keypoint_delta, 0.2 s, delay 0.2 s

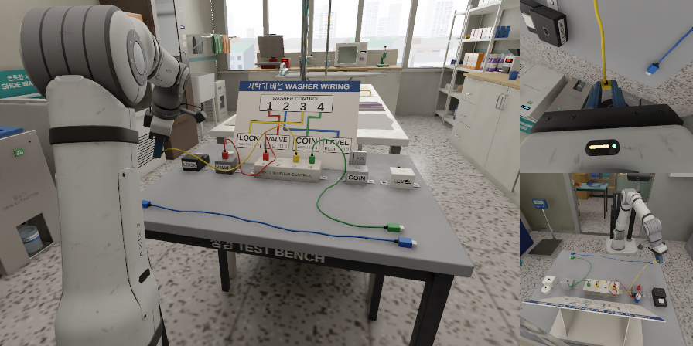R -288 251 750, -37 89 25, 9 31 -95, 17. Camera 373, -1 40 92, 100 3 0

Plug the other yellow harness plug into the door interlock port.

R490457515532513493539504528
